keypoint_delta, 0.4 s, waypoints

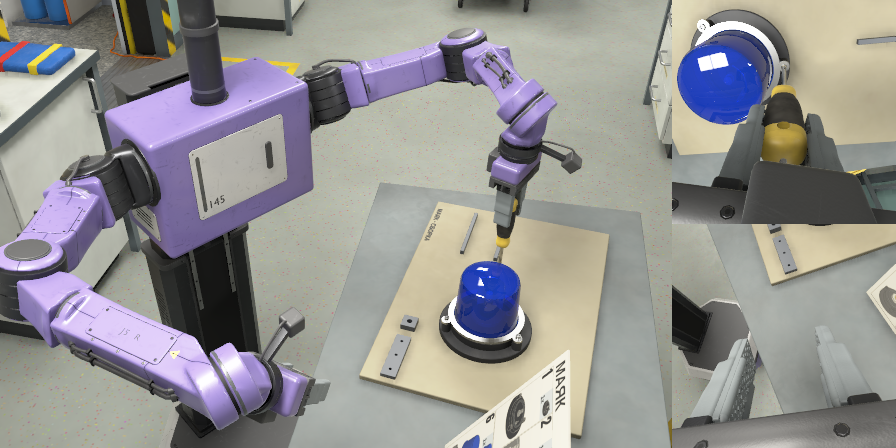R -69 783 660, 36 71 61, 86 0 -50, 50. L 280 783 1032, -3 100 1, 60 1 80, 32. Base. Camera 1864, -2 61 79, 100 3 0

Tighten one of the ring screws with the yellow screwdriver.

R500500500 L499499505461500470540500517
